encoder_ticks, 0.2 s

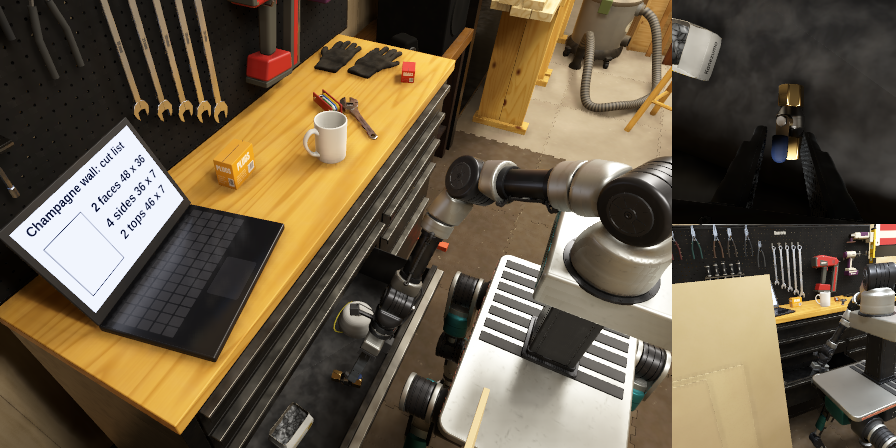R joints 121 115 33 76 35 -10 -81, 138 -424 488, 36 -21 -91, -93 -9 -35, 36. Torso joints 283. Camera 710 -172 1699, -62 -34 -71, -47 88 0
3419,3351,2426,2917,2443,1932,1130,36,283

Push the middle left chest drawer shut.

3461,3287,2439,3029,2450,1886,1122,36,283
